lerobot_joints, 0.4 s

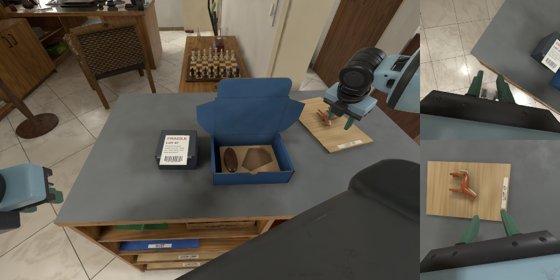R joints -18 95 32 104 70 -85 -80, 407 -599 967, 5 -37 -93, -99 -16 1, 47. L joints 96 43 -61 137 -109 110 82, 408 173 1056, 40 0 -92, -1 -100 -1, 30. Torso joints 451. Base. Head -24 47. Camera 160 -33 1365, 62 -28 -73, -41 -91 0
{"right_j1.pos": -18.3, "right_j2.pos": 95.0, "right_j3.pos": 31.7, "right_j4.pos": 104.0, "right_j5.pos": 70.3, "right_j6.pos": -85.3, "right_j7.pos": -79.7, "right_grip.pos": 42, "left_j1.pos": 96.2, "left_j2.pos": 42.8, "left_j3.pos": -60.5, "left_j4.pos": 136.6, "left_j5.pos": -109.0, "left_j6.pos": 110.3, "left_j7.pos": 82.2, "left_grip.pos": 27, "t1.pos": 450.5, "forward.pos": 0.0, "left.pos": 0.0, "turn_left.pos": 0.0, "pan.pos": -24.1, "tilt.pos": 47.0}

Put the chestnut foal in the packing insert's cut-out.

{"right_j1.pos": -34.7, "right_j2.pos": 112.0, "right_j3.pos": 35.7, "right_j4.pos": 73.2, "right_j5.pos": 87.2, "right_j6.pos": -75.2, "right_j7.pos": -82.2, "right_grip.pos": 42, "left_j1.pos": 96.3, "left_j2.pos": 42.7, "left_j3.pos": -60.4, "left_j4.pos": 136.6, "left_j5.pos": -108.9, "left_j6.pos": 110.3, "left_j7.pos": 82.2, "left_grip.pos": 27, "t1.pos": 450.1, "forward.pos": 0.0, "left.pos": 0.0, "turn_left.pos": 0.0, "pan.pos": -24.0, "tilt.pos": 47.0}
